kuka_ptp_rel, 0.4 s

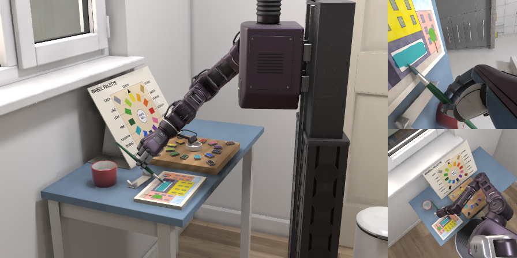R joints 42 41 -84 126 3 -59 8, 411 -17 67, 59 -16 -79, 26 96 0, 8, tips 13 28 105, 20 49 105, 5 49 105, -9 36 47, -18 35 43. Torso joints 631. Base. Camera 131 1308 623, 9 -95 -31, -100 -9 -1

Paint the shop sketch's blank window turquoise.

PTP_REL {A1 -0.32, A2 1.42, A3 0.11, A4 0.68, A5 -0.14, A6 0.76, A7 -0.01}
GRIP(0.0)
